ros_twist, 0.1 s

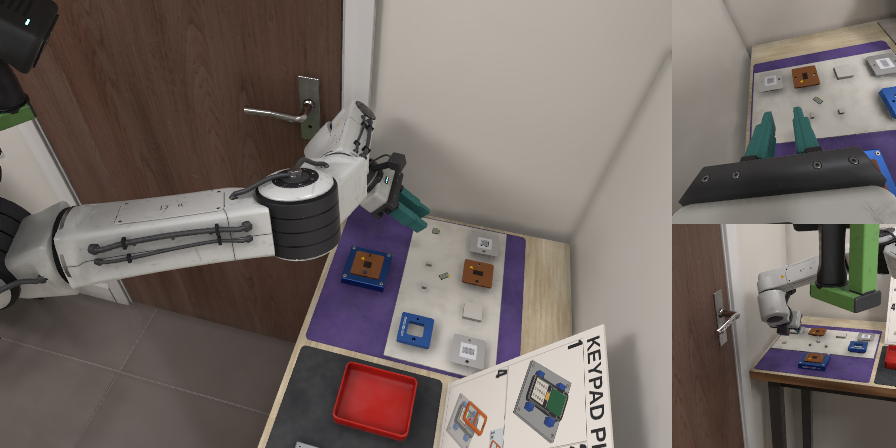R 974 -114 81, 49 -64 -60, -79 -61 0, 27. Base. Camera 423 -547 829, 41 52 -75, 79 -62 0

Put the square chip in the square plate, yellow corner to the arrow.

twist: {linear: {x: 0.178, y: -0.014, z: -0.047}, angular: {x: 0.02, y: 0.00, z: 0.13}}
gripper: {position: 0.023}
cmd_vel: {linear: {x: 0.000, y: 0.000}, angular: {z: 0.00}}
